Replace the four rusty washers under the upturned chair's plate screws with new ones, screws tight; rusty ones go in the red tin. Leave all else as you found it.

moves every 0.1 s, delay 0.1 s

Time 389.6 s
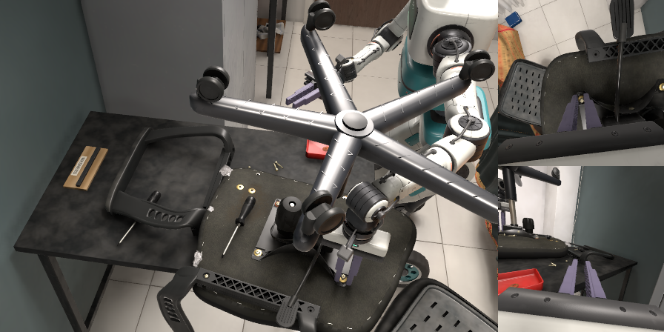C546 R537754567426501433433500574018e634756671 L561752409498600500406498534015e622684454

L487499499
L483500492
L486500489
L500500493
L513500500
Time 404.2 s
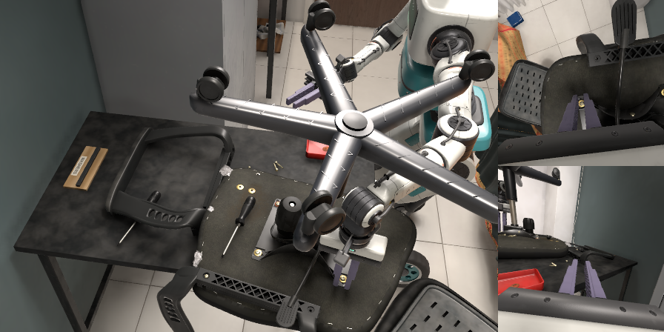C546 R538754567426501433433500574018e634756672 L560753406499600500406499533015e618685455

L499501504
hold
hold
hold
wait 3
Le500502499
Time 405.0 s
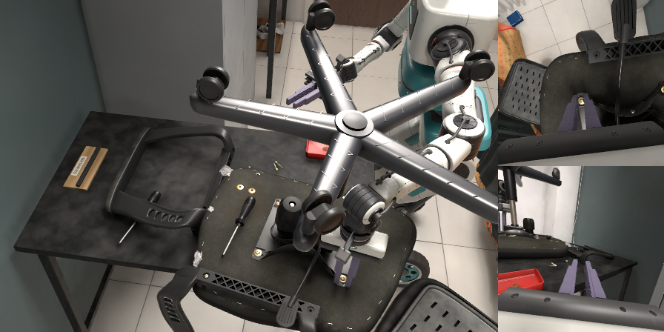C546 R538754567426501433433500574018e634756672 L560753408500600500405500533014e619684455

hold
Le500501499
Le500500499
Le500501499
Le500501499
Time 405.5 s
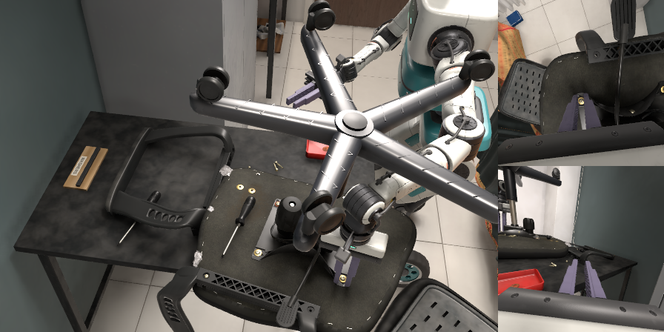C546 R538754567426501433433500574018e634757672 L560753408500600500405500533014e619685455

Le500501499
Le500500499
Le500500499
Le500501499
Le500501499
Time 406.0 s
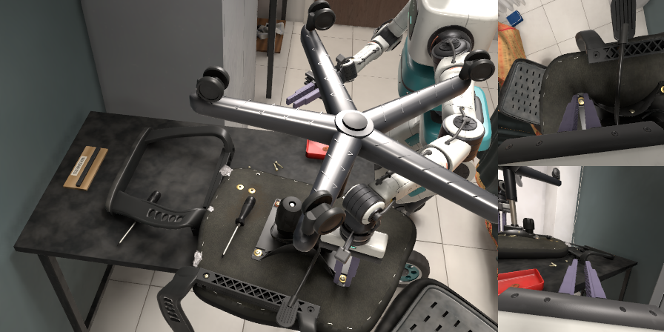C546 R538754567426501433433500574018e634757672 L560753408500600500405500533014e619685455

Le500500499
Le500500499
Le500501499
Le500501499
Le500500499
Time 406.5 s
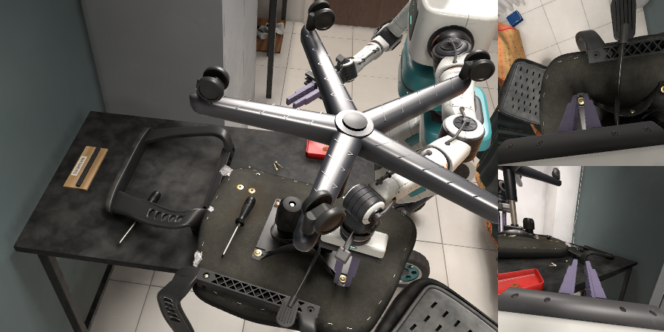C546 R538754567426501433433500574018e634757672 L560753408500600500405500533014e619686455

Le500500499
Le500500499
hold
hold
L495501502
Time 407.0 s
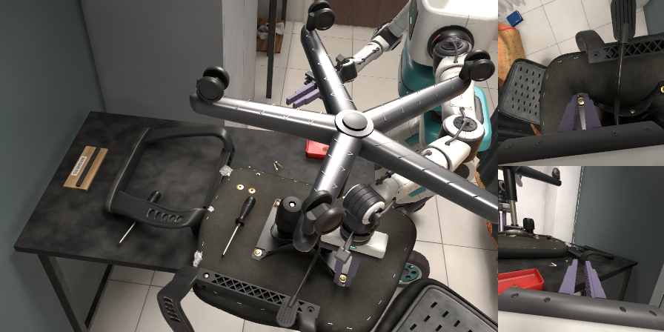C546 R538754567426501433433500574018e634757672 L560753408500600500405500533014e619686455

L489501502
L488500497
L489501493
L501501496
L513501500
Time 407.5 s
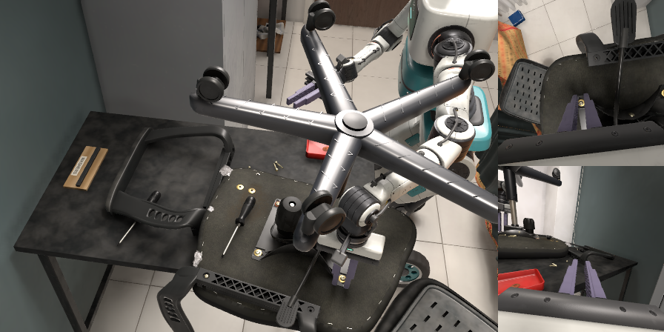C546 R538754567426501432432500574018e634757672 L559753406502600500405502532015e613687456

L516501505
L512501508
L499501506
L488501500
L484500493
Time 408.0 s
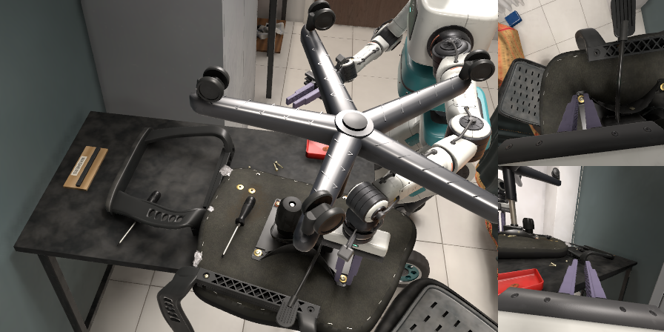C546 R538754567426501433433500574018e634757672 L560753409500600500405500533014e618686455

L488501491
L501501496
L513501500
L510501504
L502501505
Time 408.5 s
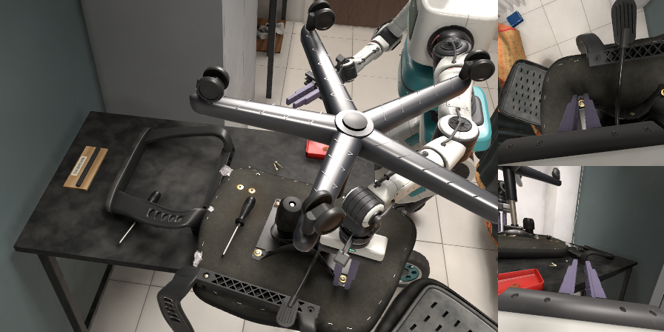C546 R538754567426501433433500574018e634757672 L560753407499600500406499533015e619685455

L499501504
hold
hold
hold
hold
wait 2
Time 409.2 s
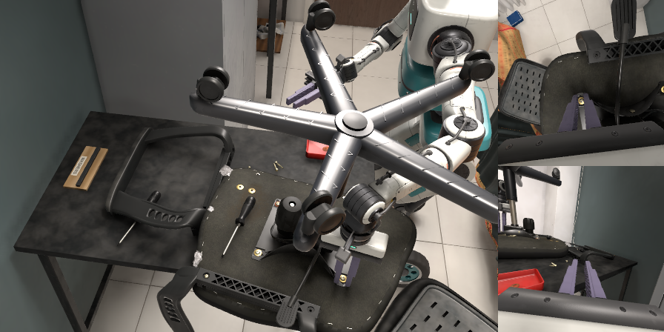C546 R538754567426501433433500574018e634757672 L560753408500600500405500533014e619685455

hold
hold
Le500503499
hold
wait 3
Re506496495 L500496500e500492500
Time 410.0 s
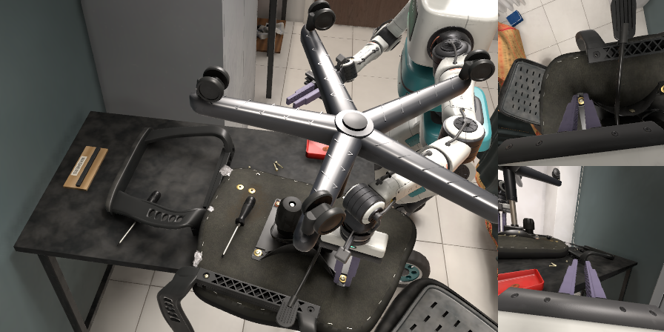C546 R538754567426501433432500574018e633757672 L560753408500600500405500533014e619686455

L500492500
L500490499
L503490498
L516493492500499496500
L532498484500497492500
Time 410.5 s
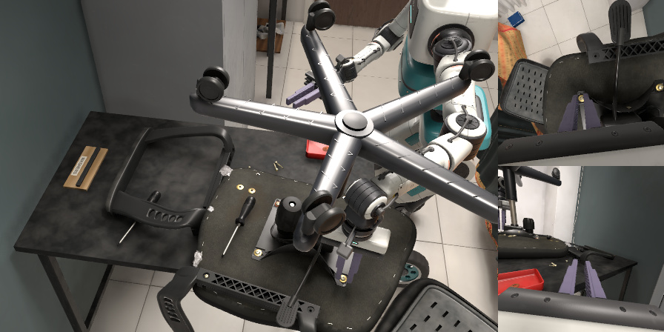C546 R538754567426501433433500574018e635756671 L562749407501600500405501533014e619684455

L542500480501495491500
L547499480503494492500
L549498484506493496500
L546497491509493500500
L536496505511493505500
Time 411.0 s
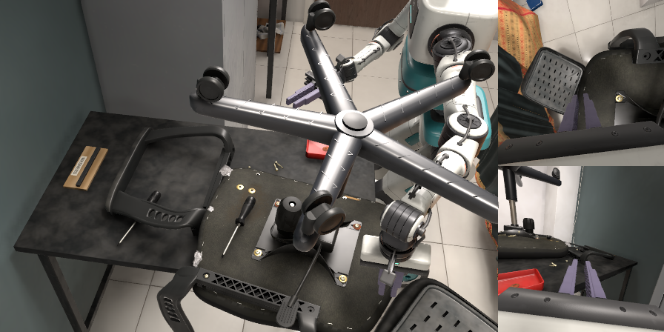C546 R538754567426501432432500574018e635756671 L588748398511599510403509522014e621683455

L522497519511494509500
L510499529508497509500e552495496
L499501535505499508500e551499500
L493503538503500507500e544498503
L489504543500502505500
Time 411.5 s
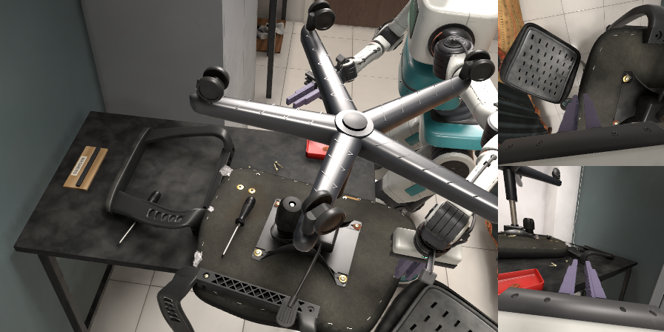C546 R538754567426501432432500574018e635756671 L593748411496597523402492517014e641681454

L485505548496504503500
L481505548493506501500
L478504546492506499500
L474501543490506497500
L474499539490506497500
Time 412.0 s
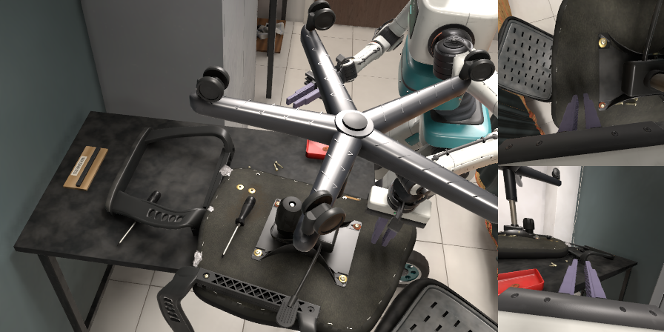C546 R538754567426501433433500574018e635756671 L582750439497600509404495527014e655677456

L476498529492505498500
L482497518494503499500
L490498509
hold
hold
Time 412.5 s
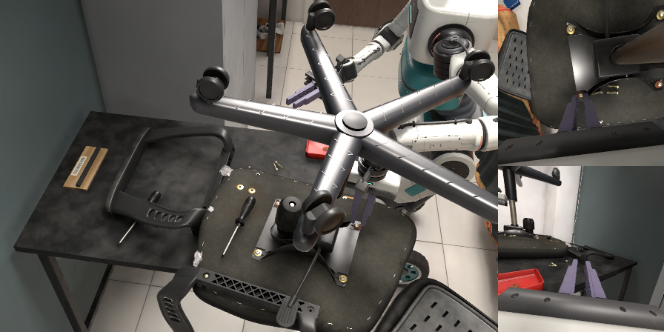C546 R538754567426501433433500574018e635756671 L574749448500600500405500532014e649676455

hold
hold
Le500506499
Le501511499
Le500514499
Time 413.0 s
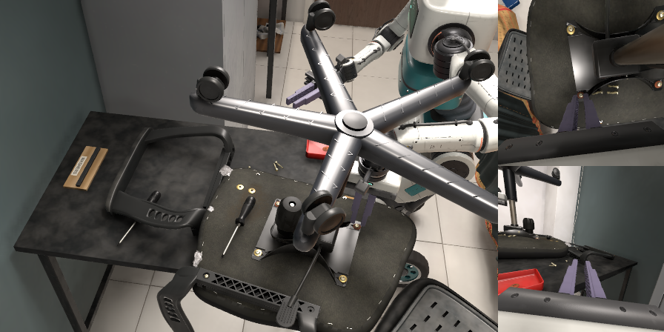C546 R538754567426501433433500574018e635756671 L574749448499600500405499532014e649678455

Le500516499
Le500515499
Le499515499
Re499500501 Le498516500
hold
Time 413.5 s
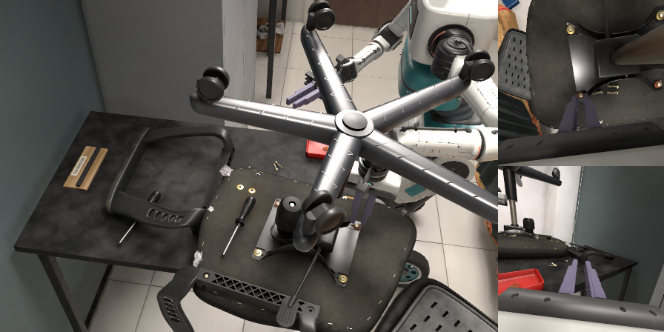C546 R538754567426501433433500574018e634756671 L574749448500600500405500532014e649687455

hold
hold
hold
L500502500500500500503
L500504500
L500506500
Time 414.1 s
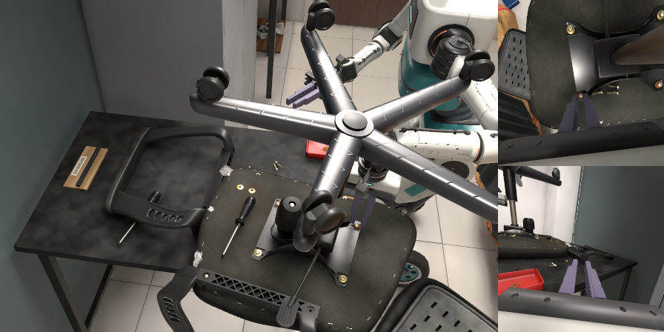C546 R538754567426501433433500574018e634756671 L574750448500600500405500532014e649688455

L500507500
L500506500
L500505500
L500504500500501500500
L500503500
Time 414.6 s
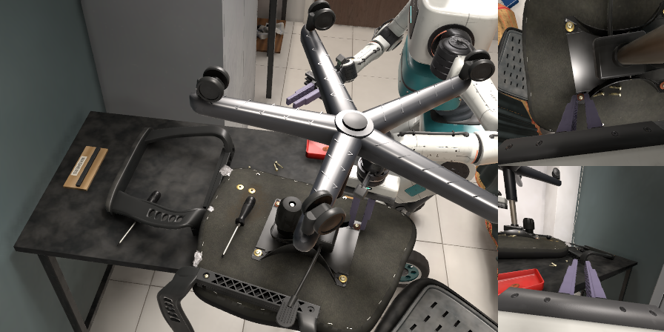C546 R538754567426501433433500574018e634756671 L574753448500600500406500533017e649687455

hold
hold
L495501503500500500497
L490500507
L494500511e495503500
L498500513e501503500
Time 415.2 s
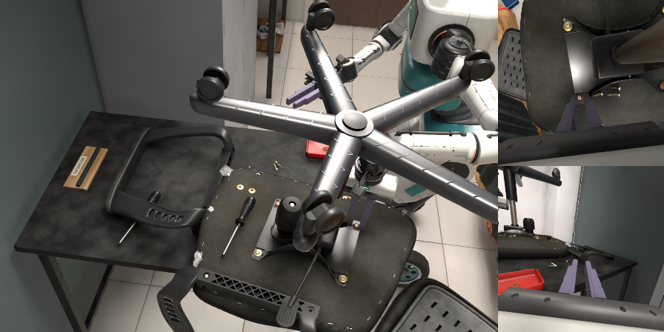C546 R538754567426501432432500574018e635756671 L573753448502600499405502532017e647688454

L505500504502501502500e511504502
R499502501 L510500490e516505503
R499499500 L509500483
L504501485
R501500499 L496501497
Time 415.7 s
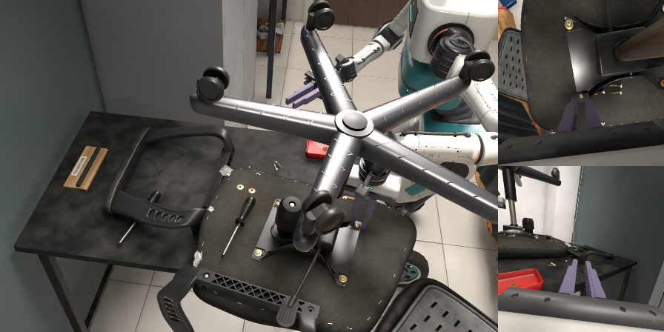C546 R537754567426501433433500574018e635756671 L574753447498600501406498534016e650689455

L491501510
L492501516
L497500517
L505500504
R499500501 L510500490
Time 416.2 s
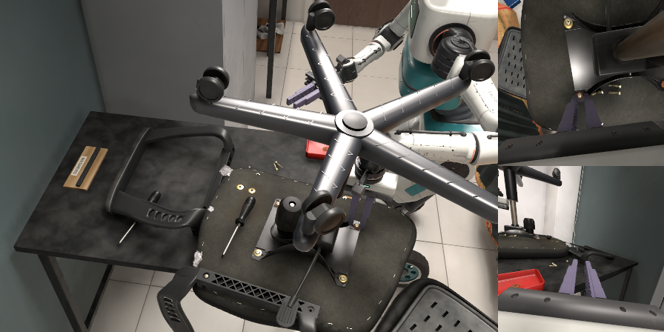C546 R538754567426501432432500574018e635756671 L574753451501600500405501533014e649688455

L508500482
L503500483
L496501497
R501500499 L491501511
L492500517e492503499
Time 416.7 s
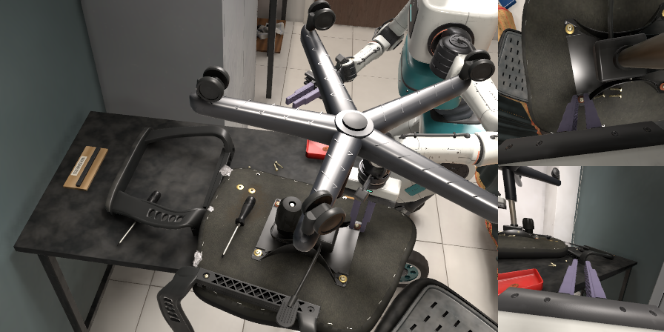C546 R538754567426501432432500574018e635756671 L573753447500600501406500533014e648687454

L497500516
L505500503
R499501502 L510500489
R500500501 L508500482
R500499499 L504501484
